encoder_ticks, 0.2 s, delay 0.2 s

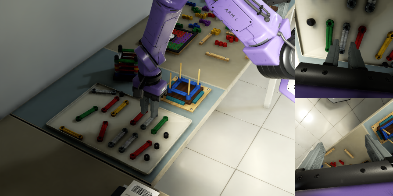R joints 151 10 56 112 -13 -73 88, 359 7 1042, 0 0 -100, 0 100 0, 94. L joints 150 32 -22 119 -29 -27 -57, 372 433 829, 1 0 -100, 87 48 0, 24. Torso joints 724. Base. Camera -454 886 1622, 69 -37 -62, -48 -88 0
3762,2158,2683,3322,1900,1213,3050,94,3755,2414,1798,3405,1719,1736,1403,24,724,0,0,2048

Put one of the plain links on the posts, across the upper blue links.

3762,2158,2683,3322,1900,1213,3050,94,3707,2420,1810,3390,1706,1769,1403,24,724,0,0,2048
